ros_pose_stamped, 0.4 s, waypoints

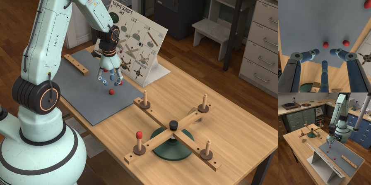R 388 10 89, -2 -1 -100, 88 -48 -1, 34, tips 0 -25 147, 21 13 146, -22 13 146. Base. Camera -504 -771 1039, 62 44 -65, 57 -82 -1
pose: {position: {x: 0.3884, y: 0.0104, z: 0.0892}, orientation: {x: -0.859, y: -0.512, z: 0.009, w: 0.000}}
gripper: {position: 0.0338}
thumb: {thumb_x: 0.0000, thumb_y: -0.0249, thumb_z: 0.1466}
index: {index_x: 0.0213, index_y: 0.0126, index_z: 0.1464}
middle: {middle_x: -0.0216, middle_y: 0.0126, middle_z: 0.1465}
base: {forward: 0.0000, left: 0.0000, turn_left: 0.000}

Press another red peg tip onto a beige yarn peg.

pose: {position: {x: 0.3922, y: 0.0155, z: 0.0732}, orientation: {x: -0.859, y: -0.512, z: 0.005, w: 0.001}}
thumb: {thumb_x: 0.0000, thumb_y: -0.0240, thumb_z: 0.1455}
index: {index_x: 0.0208, index_y: 0.0121, index_z: 0.1457}
middle: {middle_x: -0.0217, middle_y: 0.0119, middle_z: 0.1459}
base: {forward: 0.0001, left: -0.0001, turn_left: 0.000}
